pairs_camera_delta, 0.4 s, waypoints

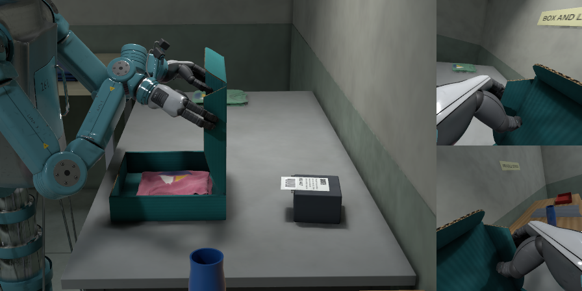R -21 -64 1389, 84 38 40, 27 33 -90, 34, tips 15 22 124, 22 71 125, 4 72 125. L -20 -158 1641, 84 55 -4, -27 34 -90, 34, tips 15 -22 124, 21 -71 125, 5 -72 125. Base. Camera 681, -1 -94 -35

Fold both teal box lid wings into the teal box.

R: position x=-3 y=+1 z=-4 rotation rx=+0.1 ry=-3.5 rz=-1.5 grip=-2 thumb thumb_x=+0 thumb_y=+0 thumb_z=+0 index index_x=+0 index_y=-1 index_z=+0 middle middle_x=+0 middle_y=-1 middle_z=+0 | L: position x=-4 y=-2 z=+3 rotation rx=-0.4 ry=+3.7 rz=+0.9 grip=-1 thumb thumb_x=+0 thumb_y=+0 thumb_z=+0 index index_x=+0 index_y=-1 index_z=+0 middle middle_x=+0 middle_y=+2 middle_z=-1 | base forward=+0 left=+0 turn_left=+0.0
